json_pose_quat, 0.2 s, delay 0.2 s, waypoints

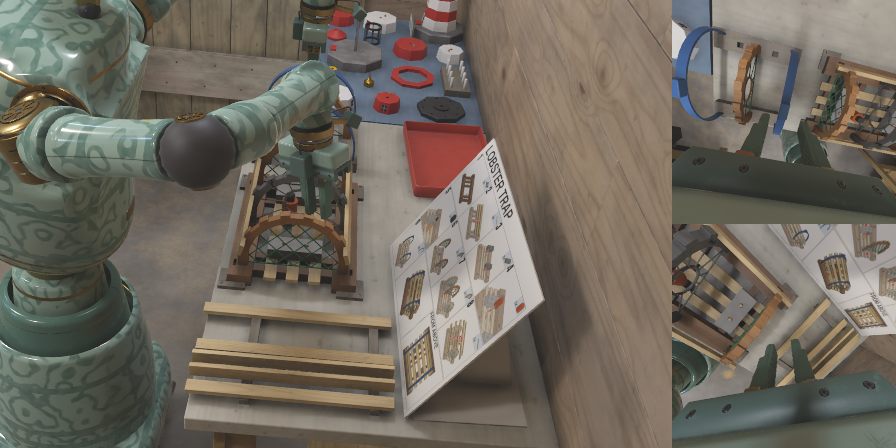R 515 -153 187, 15 -11 -98, 82 -54 19, 21. L 479 271 220, 0 0 -100, 0 -100 0, 40. Base. Camera 506 -1212 956, 3 80 -60, 100 3 9
{"right": {"position": [0.515, -0.153, 0.187], "rotation": [0.085, 0.877, 0.471, 0.042], "gripper": 0.021}, "left": {"position": [0.479, 0.271, 0.220], "rotation": [0.002, -1.000, -0.001, 0.000], "gripper": 0.040}, "base": [0.000, 0.000, 0.000]}

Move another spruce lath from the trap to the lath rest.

{"right": {"position": [0.541, -0.067, 0.187], "rotation": [0.100, 0.794, 0.595, 0.076]}, "left": {"position": [0.478, 0.272, 0.219], "rotation": [0.001, -1.000, -0.005, 0.000]}}
